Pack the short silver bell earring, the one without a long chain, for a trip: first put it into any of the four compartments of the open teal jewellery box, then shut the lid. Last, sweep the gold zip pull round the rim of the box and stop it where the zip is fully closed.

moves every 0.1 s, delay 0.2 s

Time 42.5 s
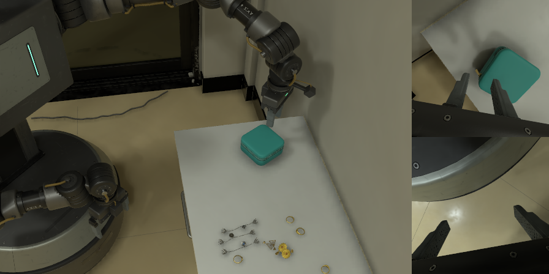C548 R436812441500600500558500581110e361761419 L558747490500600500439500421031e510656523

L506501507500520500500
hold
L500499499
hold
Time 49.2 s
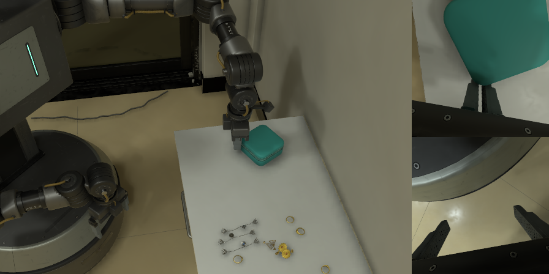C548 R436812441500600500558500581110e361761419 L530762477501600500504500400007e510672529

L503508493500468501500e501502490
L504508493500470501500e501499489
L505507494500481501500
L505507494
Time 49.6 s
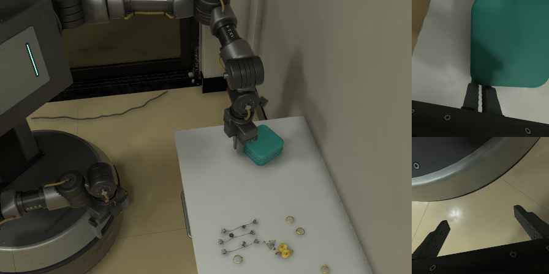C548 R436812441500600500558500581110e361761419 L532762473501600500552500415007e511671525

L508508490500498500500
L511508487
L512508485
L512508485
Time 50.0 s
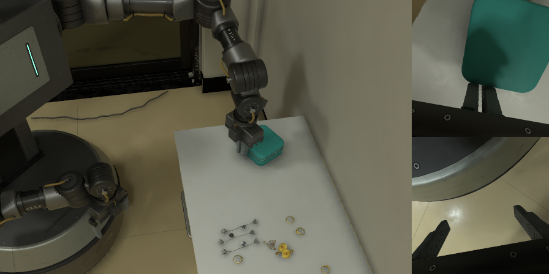C548 R436812441500600500558500581110e361761419 L534762470501600500562500421007e511670521

L512508485
L511508486
L509508489
L506508492
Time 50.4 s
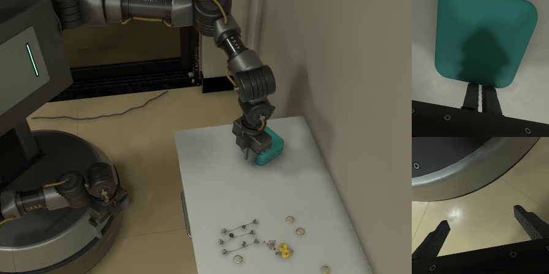C548 R436812441500600500558500581110e361761419 L539762463501600500562500421007e511671513

L503508496
hold
hold
hold
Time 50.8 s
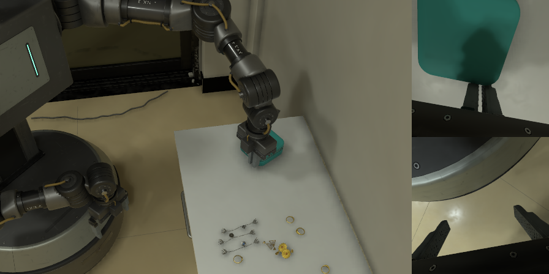C548 R436812441500600500558500581110e361761419 L542762460501600500562499421007e510671508

L502508499500488501500
L504508497500476501500
L506508496500469501500
L507508496500468501500e497503489
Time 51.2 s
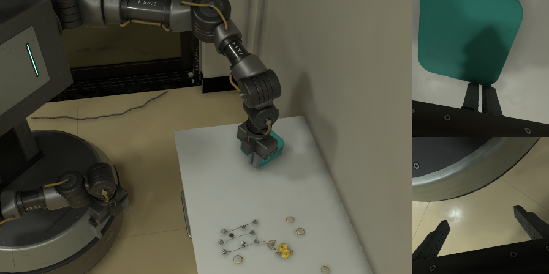C548 R436812441500600500558500581110e361761419 L542762460501600500570499428007e510671507

L507508497500468501500e498501488
L507508499500468500500
L508508500500468500500e499504492
L508508500500468500500
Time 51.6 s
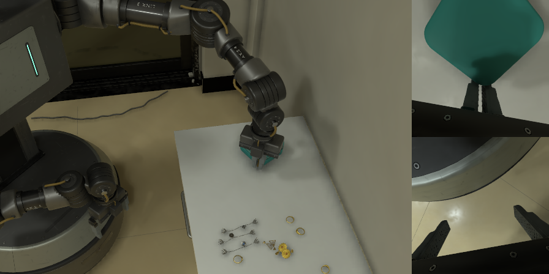C548 R436812441500600500558500581110e361761419 L545762458500600500594500465007e510672503

L509508501500468500500
L508508502500468501500
L508508503500468501500e498505493
L508508504500468500500e499504496
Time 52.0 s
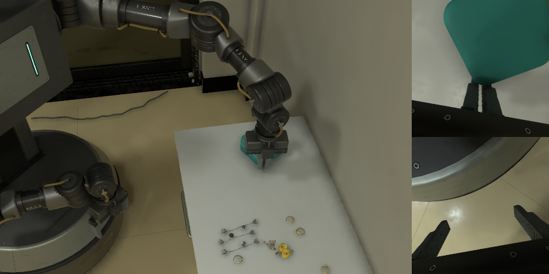C548 R436812441500600500558500581110e361761419 L548762458501600500600499509007e509673500

L507508505500468500500e499506498
L507508506500470500500
L506508507500480500500
L507508507
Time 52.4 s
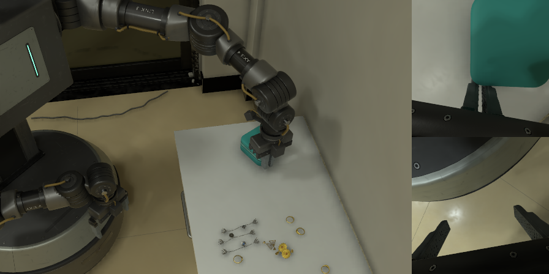C548 R436812441500600500558500581110e361761419 L551762459500600500586500551007e508674497

L510508510
L513508513
L515508514
L516509515e497506488
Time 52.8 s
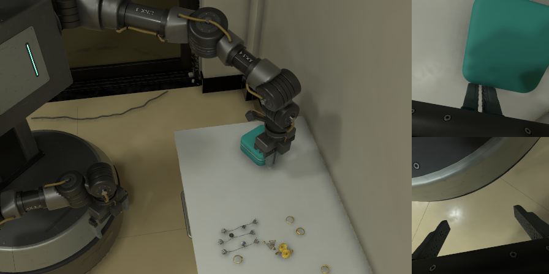C548 R436812441500600500558500581110e361761419 L555762461500600500579500561007e508675496

L516509515501500500500e495508484
L516509515
L513509512
L509509508
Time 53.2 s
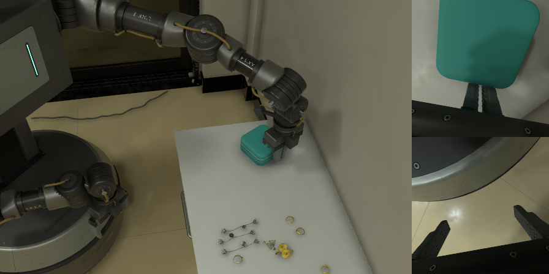C548 R436812441500600500558500581110e361761419 L561762466500600500579500562007e507676491

hold
hold
L500509502
hold
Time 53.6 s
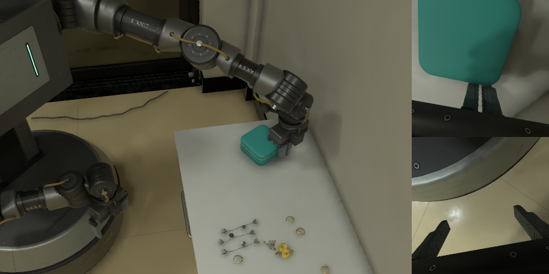C548 R436812441500600500558500581110e361761419 L564762469500600500579500562007e505679486

hold
hold
L502509504500487500500
L504509506500475500500
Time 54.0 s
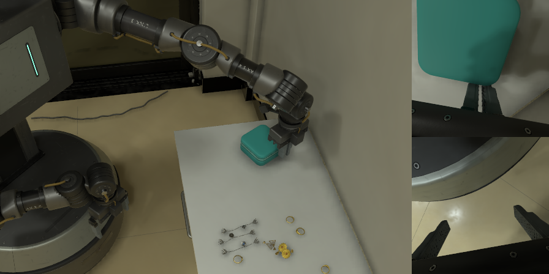C548 R436812441500600500558500581110e361761419 L564762469500600500579500562007e505679487

L504509508500469501500e498510499
L503509508500468501500e500507502
L503509509500468500500e500507503
L502509509500468500500e501505505
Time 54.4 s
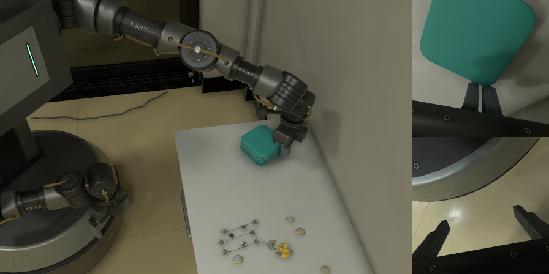C548 R436812441500600500558500581110e361761419 L566762471500600500554500584007e504681485

L500509509500468500500e501504506
L499509509500468501500e502502508
L499509510500468501500e501505505
L498509510500468501500e501505506
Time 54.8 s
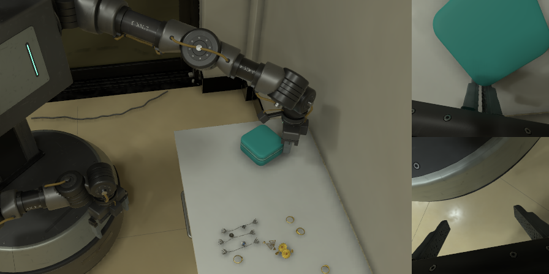C548 R436812441500600500558500581110e361761419 L567762473501600500518500598007e505681487

L496509509500468500500e501505506
L495509509501468501500e500505505
L494509508501468501500e501504505
L494509507501471501500e502503506
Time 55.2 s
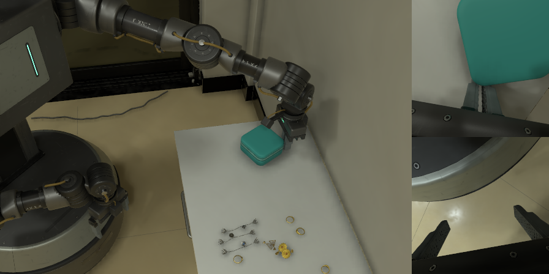C548 R436812441500600500558500581110e361761419 L567762477501600499468501595007e506681489

L493510507500480501500e502503513
L494509507e503502516
Le503502512
Le501503506
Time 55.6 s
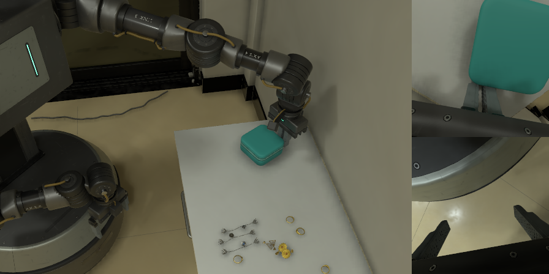C548 R436812441500600500558500581110e361761419 L565763480500600500438501579007e507681493

Le500504503
Le499505501
Le500505500
L498508502e498505500
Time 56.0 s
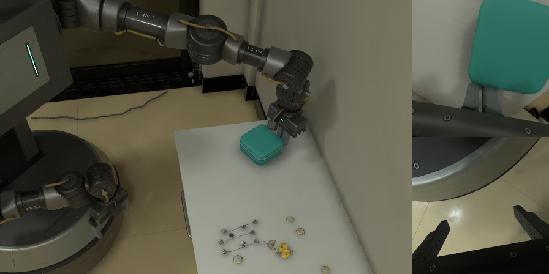C548 R436812441500600500558500581110e361761419 L565763480500600499438501579007e507680496

Le498505499
hold
hold
L499504501
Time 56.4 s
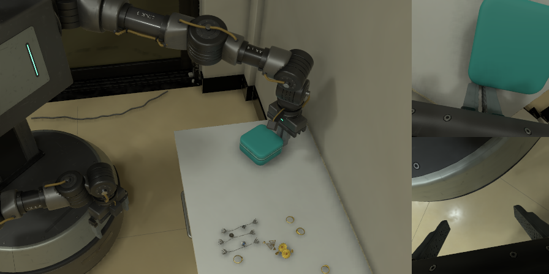C548 R436812441500600500558500581110e361761419 L564763480500600499438501578007e507680495

L500500500501501500510
L500500500501500500509
hold
L499500500500500500500
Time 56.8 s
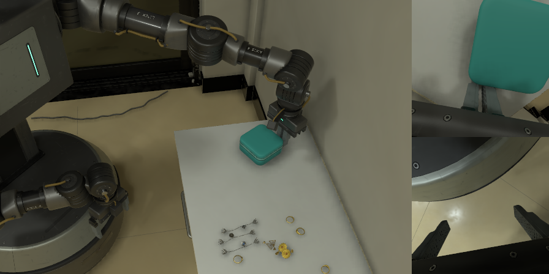C548 R436812441500600500558500581110e361761419 L565763481500600500438500579007e507680495

L500497500500501500504
L501485501e503489508
L502470502500501500511e505479515
L501460504500506500500e506470524
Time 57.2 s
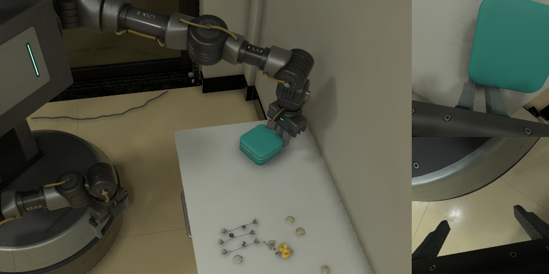C548 R436812441500600500558500581110e361761419 L565762481500600500439500579017e507680495

L498460505500514500507e505470528
L495469506500523500500e504471531
L493478507500530500507e502472530
L491485508500533501500e500471525
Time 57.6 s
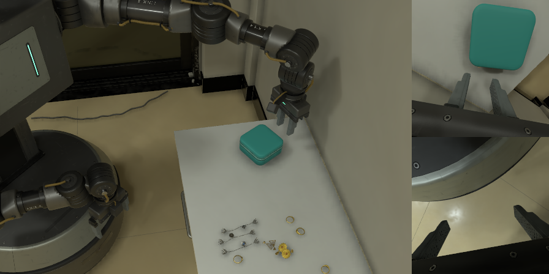C548 R436812441500600500558500581110e361761419 L565747482501600500450500586035e510670504

L490486507500533501507e499476522
L490486507500533500500e498477519
L491485507500534500507e497478518
L491485508500534500500e497480515
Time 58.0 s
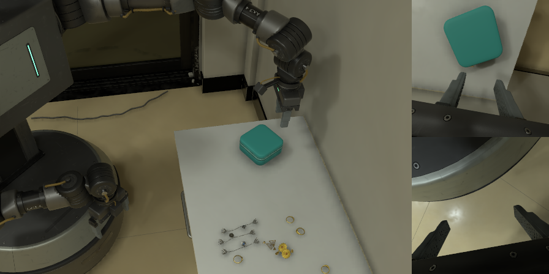C548 R436812441500600500558500581110e361761419 L561740485500600500493500600049e510659515

L491485507500534500507
L491485507500533500500
L491485507500533501507
L491485507500534501500
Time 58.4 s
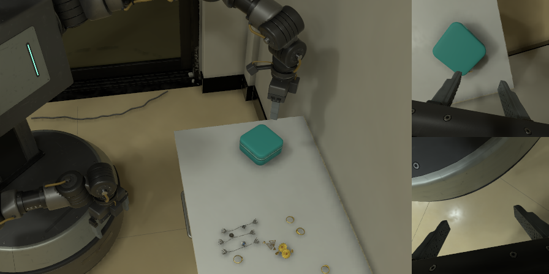C548 R436812441500600500558500581110e361761419 L557734488501600500541500591063e509650522

L492487507500531500500
L495491504500520500500
L498496501
hold
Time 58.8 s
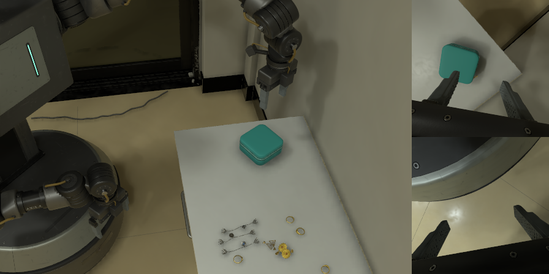C548 R436812441500600500558500581110e361761419 L554728491500600500576500565070e507645528

hold
hold
hold
hold
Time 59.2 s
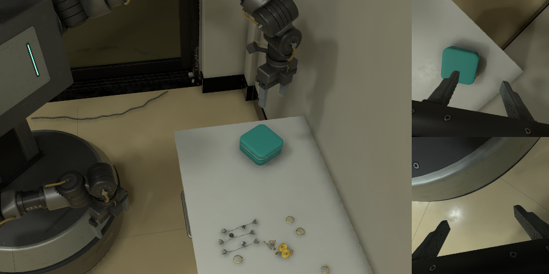C548 R436812441500600500558500581110e361761419 L554728491500600500578500562070e507644528

hold
hold
hold
hold
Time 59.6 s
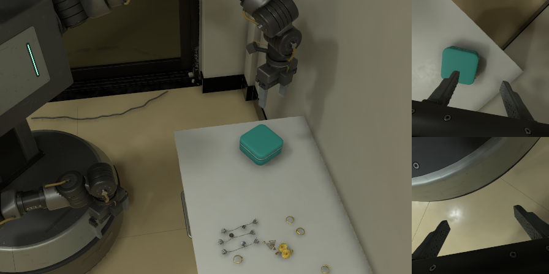C548 R436812441500600500558500581110e361761419 L554728491500600500578500563070e507644528

hold
hold
hold
hold
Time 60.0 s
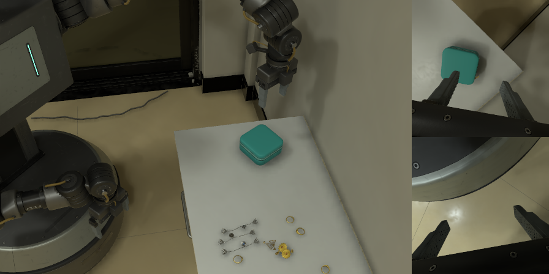C548 R436812441500600500558500581110e361761419 L554728491500600500578500563070e507644528

done
